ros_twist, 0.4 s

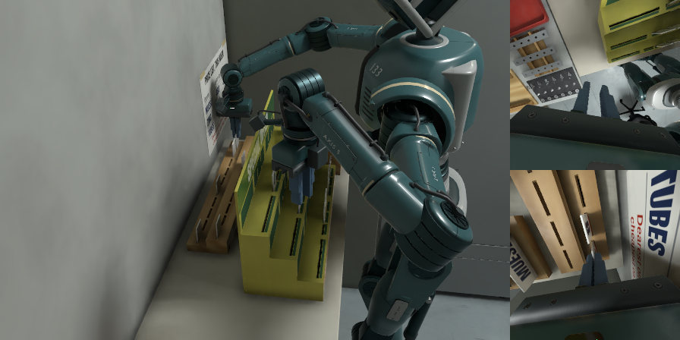R 574 -271 69, 0 0 -100, 100 9 0, 2. L 222 382 350, 0 0 -100, -43 -90 0, 20. Base. Camera 68 1135 922, 25 -79 -56, -96 -27 -6

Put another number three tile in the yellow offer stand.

right_twist: {linear: {x: -0.025, y: -0.006, z: 0.115}, angular: {x: 0.00, y: -0.01, z: 0.42}}
right_gripper: {position: 0.000}
left_twist: {linear: {x: 0.000, y: 0.000, z: 0.000}, angular: {x: 0.00, y: 0.00, z: 0.00}}
left_gripper: {position: 0.020}
cmd_vel: {linear: {x: 0.000, y: 0.000}, angular: {z: 0.000}}
